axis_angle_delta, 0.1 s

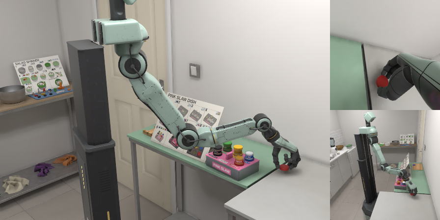R 718 -244 39, 0 0 -100, 92 -40 0, 38, tips 19 26 149, 31 83 150, 8 84 150, -14 48 75. Base. Camera -447 -1449 891, 39 86 -33, 90 -43 -4

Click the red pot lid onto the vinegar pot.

position: -3.2 0.3 3.0; rotation: 0.00 0.00 1.00 1.0; gripper: 2.3; thumb: 0.0 0.7 -0.1; index: 0.0 -0.4 -0.1; middle: 0.0 -0.4 -0.1; ring: 0.0 0.0 -0.2
base: 0.0 0.0 0.0
